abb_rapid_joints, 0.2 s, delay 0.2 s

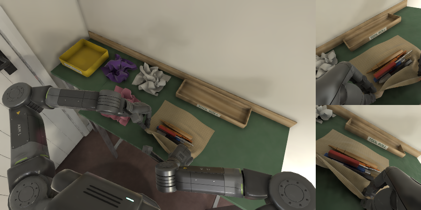R joints 116 22 -108 136 55 -92 134, 402 -40 17, 9 12 -99, 97 -24 6, 0, tips 15 38 125, 23 49 125, 7 48 126, -9 41 60, -21 40 54. L joints 101 58 -80 128 77 -67 67, 438 119 82, -17 -29 -94, -97 24 10, 0, tips 14 -38 125, 23 -48 125, 6 -49 126, -10 -43 56, -22 -42 51. Torso joints 173. Base. Camera 164 -59 775, 47 23 -85, 49 -87 4
T_ROB_R: MoveAbsJ [115.5,21.8,-108.4,135.6,54.7,-91.7,133.5], vmax, fine, tool0;
T_ROB_R: g_MoveTo 0.0;
T_ROB_R: Set_thumb [15.1,37.7,125.4];
T_ROB_R: Set_index [23.3,48.7,125.2];
T_ROB_R: Set_middle [7.1,48.4,126.4];
T_ROB_R: Set_ring [-9.5,40.6,60.2];
T_ROB_R: Set_little [-21.1,40.2,54.4];
T_ROB_L: MoveAbsJ [100.8,57.6,-80.3,127.8,77.4,-67.3,66.8], vmax, fine, tool0;
T_ROB_L: g_MoveTo 0.0;
T_ROB_L: Set_thumb [14.2,-37.9,125.2];
T_ROB_L: Set_index [23.3,-48.4,125.1];
T_ROB_L: Set_middle [6.0,-48.6,126.4];
T_ROB_L: Set_ring [-10.1,-42.9,55.7];
T_ROB_L: Set_little [-22.0,-41.9,50.9];
Set_torso [173.4];
Set_base [0.0,0.0,0.0];

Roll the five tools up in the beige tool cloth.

T_ROB_R: MoveAbsJ [117.2,27.7,-105.4,134.2,59.7,-84.1,122.9], vmax, fine, tool0;
T_ROB_R: Set_thumb [15.6,47.7,122.1];
T_ROB_R: Set_index [22.8,45.8,123.9];
T_ROB_R: Set_middle [6.1,43.6,123.9];
T_ROB_R: Set_ring [-10.5,41.4,59.4];
T_ROB_R: Set_little [-20.9,40.8,53.8];
T_ROB_L: Set_thumb [16.0,-53.7,119.8];
T_ROB_L: Set_index [21.7,-42.8,123.2];
T_ROB_L: Set_middle [5.4,-41.3,122.0];
T_ROB_L: Set_ring [-10.2,-43.1,55.5];
T_ROB_L: Set_little [-21.5,-41.7,51.3];
